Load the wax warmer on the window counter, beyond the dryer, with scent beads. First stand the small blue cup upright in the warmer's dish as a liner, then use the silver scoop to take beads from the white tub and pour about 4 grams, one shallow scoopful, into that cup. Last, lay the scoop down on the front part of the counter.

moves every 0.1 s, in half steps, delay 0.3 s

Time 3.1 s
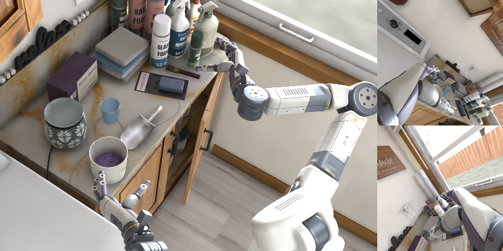C552 R544735498422530555551481584096t515488623i521606624m504606625r487607622l472604602e649736465 L491757402516519597599495485096t515512623i521394624m504394625r487393622l472396602e486818313

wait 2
Ri501500500r500489501l500498501
Ri502500500m501500500r500458494l502476507
Rm502500500r502436467l506446496
Rm502500500r503447447l507438468
Ri501500500r502475452l504460454
hold
Rl501500485
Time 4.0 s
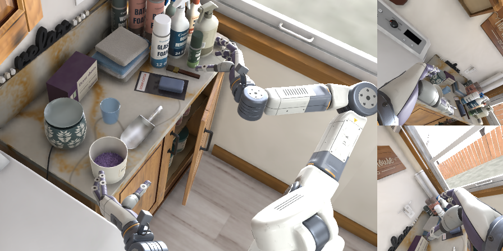C552 R544735498422530555551481584096t515488623i523605624m505606625r488552605l476565606e649736465 L491757402516519597599495485096t515512623i521394624m504394625r487393622l472396602e486818313

Rr500500498l501500497
Rl501500498 B500499503
B500498512
Rl500500498 B500495525
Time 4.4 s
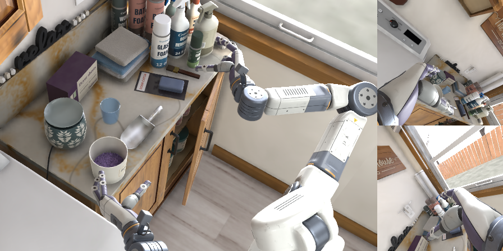C552 R544735498422530555551481584096t515488623i524605624m506606625r490540567l478539563e649736465 L491757402516519597599495485096t515512623i521394624m504394625r487393622l472396602e486818313

Rl500500498 B500492539
B500489551
B499488561
B498486569
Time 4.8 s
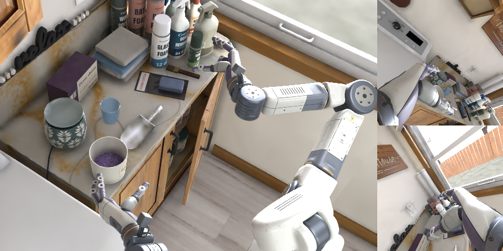C552 R538735497419530551548481586096t515488623i524605624m506606625r490540567l479539561e642736470 L489757398511519597599495489096t515512623i521394624m504394625r487393622l472396602e489818308

B498485575
B497484579
B496484582
B495484581
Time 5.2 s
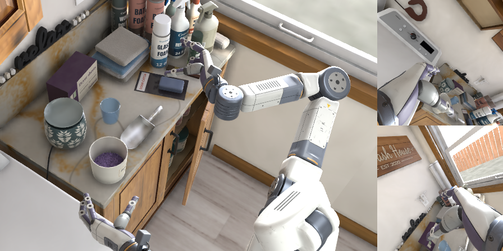C552 R517735490413530538534481592096t515488623i524605624m506606625r490540567l478539560e626735478 L484757385496519598600495505096t515512623i521394624m504394625r487393622l472396602e497818297

B494485579
B493486574
B494488567
B494490559
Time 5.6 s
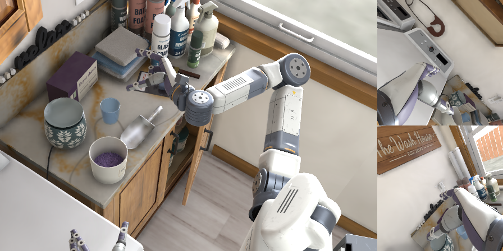C552 R486735471406530515510481598096t515488623i524605624m506606625r490540567l478539560e591735488 L481758361472519594595495530096t515512623i521394624m504394625r487393622l472396602e518818278

B495492549
B496494538
B497496524
B498499511
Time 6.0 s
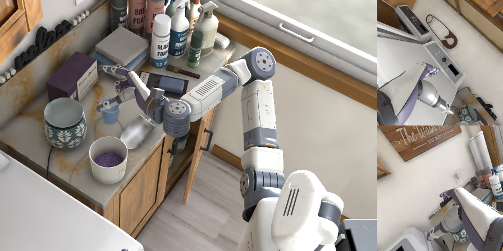C552 R469735453405530497491481598096t515488623i524605624m506606625r490540567l478539560e570735489 L484758344455519587588495547096t515512623i521394624m504394625r487393622l472396602e534818269

hold
hold
hold
hold
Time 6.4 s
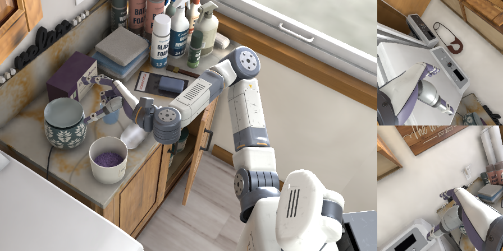C552 R464735446405530491485481597096t515488623i524605624m506606625r490540567l478539560e565736488 L486757338449519584585495552096t515512623i521394624m504394625r487393622l472396602e539818267

hold
hold
hold
R497504497496498499500
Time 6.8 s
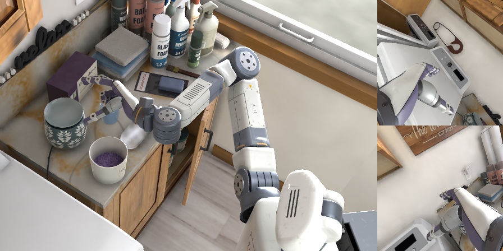C552 R464735446405530491485481597096t515488623i524605624m506606625r490540567l478539560e565736488 L485758338450519584585495552096t515512623i521394624m504394625r487393622l472396602e539818267

R493512492490494497500
R490522482482490496500
R484530474472486493500e496512506
R483538464461480493500e495516504
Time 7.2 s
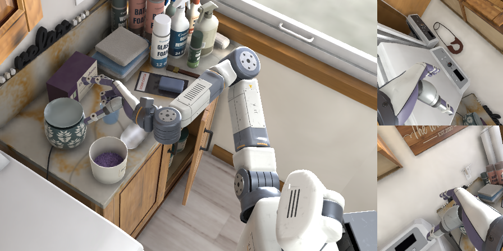C552 R464735445405530490485482597096t515488623i524605624m506606625r490540567l478539560e564736488 L486757338450519584585495552096t515512623i521394624m504394625r487393622l472396602e539818267

R480542454452476490500
R482546443441474489500
R484546436430472487500
R488542426418472484500
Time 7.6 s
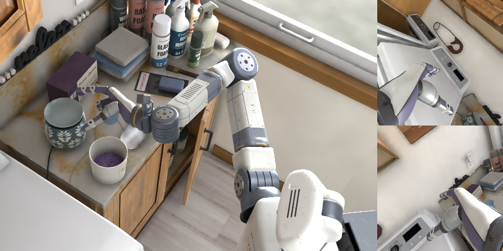C552 R461740441407531478476498597096t515488623i524605624m506606625r490540567l478539560e563738489 L486757338450519584585495552096t515512623i521394624m504394625r487393622l472396602e539818267

R493532420409472482500
R498520416398472481500
R503502418386474479500
R506482426377476476500
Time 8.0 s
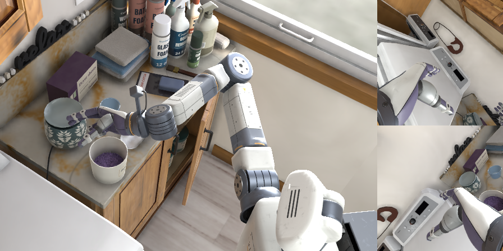C552 R459748428416522451462541583096t515488623i524605624m506606625r490540567l478539560e561745490 L486757338450519584585495552096t515512623i521394624m504394625r487393622l472396602e539818267

R506460440367480473500
R505440460360482471500
R502424487353486467500
R495412523348488467500e508570504
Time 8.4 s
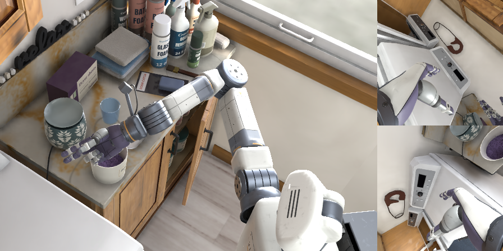C552 R459748410427484433463591519096t515488623i524605624m506606625r490540567l478539560e559756492 L486757338450519584585495552096t515512623i521394624m504394625r487393622l472396602e539818267

R487410560341492465500
R479418601339496464500
R474432636335498465500
R470458672334500468500e523570494
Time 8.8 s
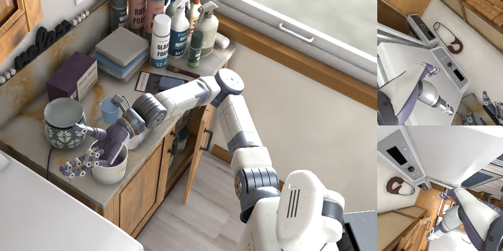C552 R459734409425450457481579441096t515488623i524605624m506606625r490540567l478539560e559765492 L486757338450519584585495552096t515512623i521394624m504394625r487393622l472396602e539818267

R470490697335504472500e527570493
R474526713338510475500
R483564720339514477500e532564489
R494598716344520479500e534558488
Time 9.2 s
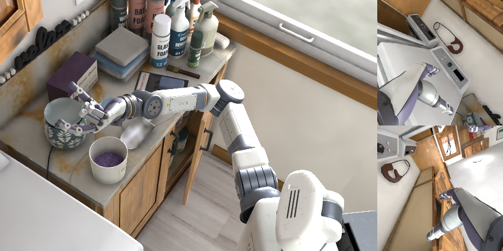C552 R453721439412457518491477403096t515488623i524605624m506606625r490540567l478539560e564780491 L486757338450519584585495552096t515512623i521394624m504394625r487393622l472396602e539818267

R509628705350524483500e538552487
R523652685359530486500e538548487
R538666661368534487500e538542487
R550672635378536486500e535538485
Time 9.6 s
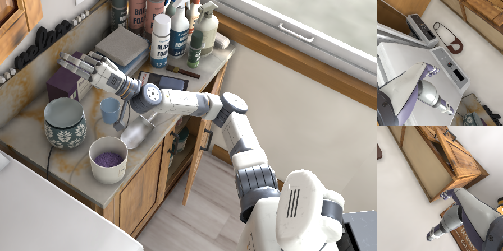C552 R450735480412508547476408470096t515488623i524605624m506606625r490540567l478539560e570792489 L486757338450519584585495552096t515512623i521394624m504394625r487393622l472396602e539818267

R559672606387538487500e535534485
R567664580398538487500e535530485
R572654559409538488500e536526487
R572638540419536488500e530520489
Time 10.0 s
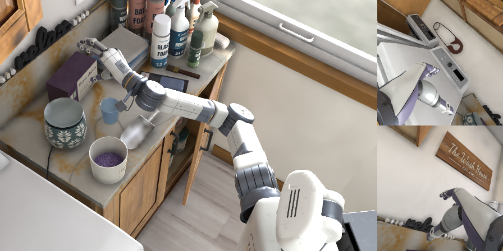C552 R458768509424553537471420553096t515488623i524605624m506606625r490540567l478539560e578799486 L485757338450519584585495552096t515512623i521394624m504394625r487393622l472396602e539818267

R566620525431534486500e526516491
R560600513442530487500e520514491
R551580505454524489500e518510491
R543562502463518492500e517508494
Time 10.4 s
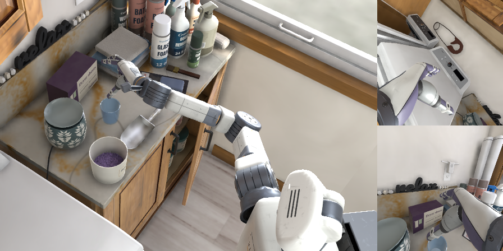C552 R472797519435574516485466593096t515488623i524605624m506606625r490540567l478539560e584804484 L486757338450519584585495552096t515512623i521394624m504394625r487393622l472396602e539818267

R530542500475514494500e511504496
R519526500485508495500e506502498
R508512499e502500499
R502504499497500499500
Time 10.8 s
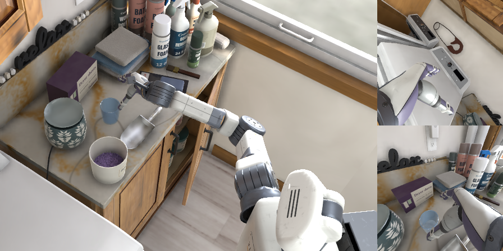C552 R481811519441581503498495600096t515488623i524605624m506606625r490540567l478539560e587806482 L486757338450519584585495552096t515512623i521394624m504394625r487393622l472396602e539818267

hold
hold
R494510500t500504501i500494501m500495500
R485522499i500492501
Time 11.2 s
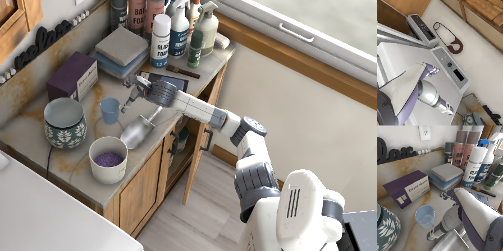C552 R483814519443582500501500600096t515488623i524605624m506606625r490540567l478539560e587806482 L486758338450519584585495552096t515512623i521394624m504394625r487393622l472396602e539818267

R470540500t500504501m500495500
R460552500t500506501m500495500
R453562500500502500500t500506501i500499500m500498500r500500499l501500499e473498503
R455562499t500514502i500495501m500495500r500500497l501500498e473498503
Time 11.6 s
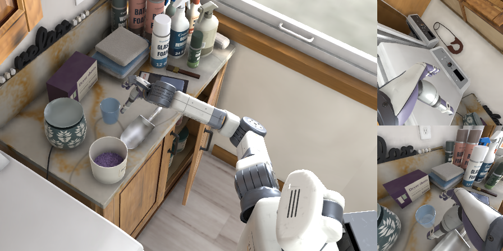C552 R481817519443582500501500600094t515491624i524599625m506602625r490540567l478539560e586807482 L486757338450519584585495552096t515512623i521394624m504394625r487393622l472396602e539818267

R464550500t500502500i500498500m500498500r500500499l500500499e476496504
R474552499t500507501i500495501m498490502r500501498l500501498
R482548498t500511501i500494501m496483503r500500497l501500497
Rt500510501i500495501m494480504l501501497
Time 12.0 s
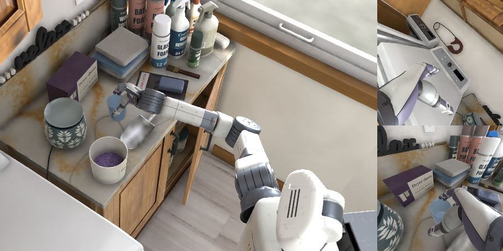C552 R473825520442581503502498600084t515501626i524595626m509605623r490540565l479539559e581806483 L486757337450519584585495552096t515512623i521394624m504394625r487393622l472396602e539818267

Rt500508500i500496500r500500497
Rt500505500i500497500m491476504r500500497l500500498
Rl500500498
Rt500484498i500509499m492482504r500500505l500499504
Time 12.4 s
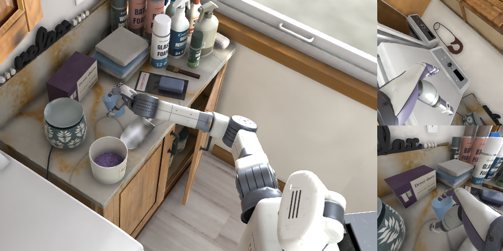C552 R470827520442581505502495600077t515510626i524589627m515614621r490540562l479540556e580806483 L486757337450519584585495552096t515512623i521394624m504394625r487393622l472396602e539818267

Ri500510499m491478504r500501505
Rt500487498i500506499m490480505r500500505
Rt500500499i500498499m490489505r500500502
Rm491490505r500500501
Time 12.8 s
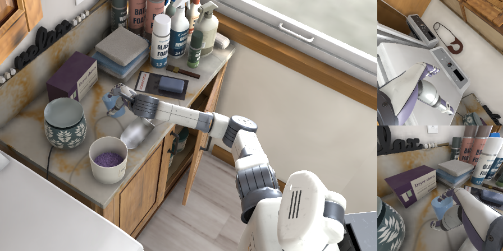C552 R470828520441581505501495600082t515507626i524592626m516615621r490539563l479539557e580806483 L486757337450519584585495552096t515512623i521394624m504394625r487393622l472396602e539818267

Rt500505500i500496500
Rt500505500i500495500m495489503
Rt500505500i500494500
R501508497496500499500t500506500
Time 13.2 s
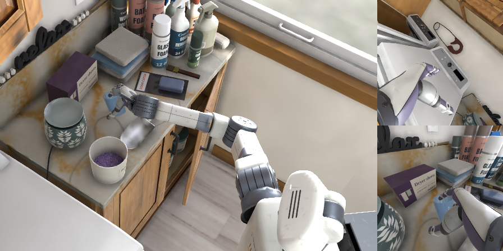C552 R471830519442582504501497600088t515502624i523592625m511617622r490540566l479539559e580806483 L486757337450519584585495552096t515512623i521394624m504394625r487393622l472396602e539818267

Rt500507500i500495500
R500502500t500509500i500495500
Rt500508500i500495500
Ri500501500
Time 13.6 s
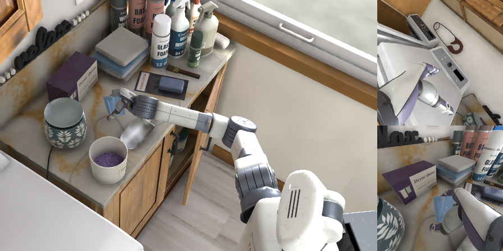C552 R471831519443582502501499600074t515508624i523586625m507607625r490540566l479539559e580806483 L486757338450519584585495552096t515512623i521394624m504394625r487393622l472396602e539818267

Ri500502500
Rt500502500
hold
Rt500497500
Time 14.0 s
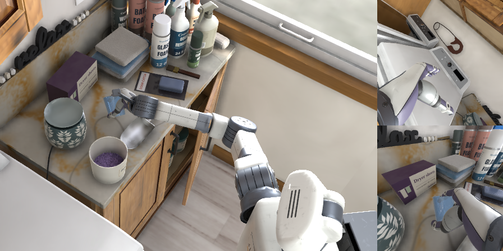C552 R471831519443582501501499600064t515516624i524583625m507606625r490540566l479539559e580806483 L486757338450519584585495552096t515512623i521394624m504394625r487393622l472396602e539818267

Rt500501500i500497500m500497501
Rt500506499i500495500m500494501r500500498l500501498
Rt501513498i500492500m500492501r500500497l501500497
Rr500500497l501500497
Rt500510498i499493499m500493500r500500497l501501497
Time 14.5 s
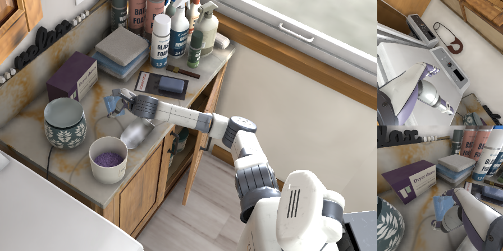C552 R471831519443582501501499600060t515518624i524582625m507604626r490540566l479539559e580806483 L486757338450519584585495552096t515512623i521394624m504394625r487393622l472396602e539818267

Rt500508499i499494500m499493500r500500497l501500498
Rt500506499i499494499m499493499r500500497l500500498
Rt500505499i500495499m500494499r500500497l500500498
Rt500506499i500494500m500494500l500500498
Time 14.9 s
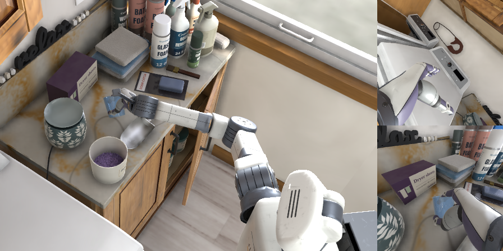C552 R471831519443582501501499600039t516531622i523574625m507596626r490540562l479540555e580806483 L486757338450519584585495552096t515512623i521394624m504394625r487393622l472396602e539818267

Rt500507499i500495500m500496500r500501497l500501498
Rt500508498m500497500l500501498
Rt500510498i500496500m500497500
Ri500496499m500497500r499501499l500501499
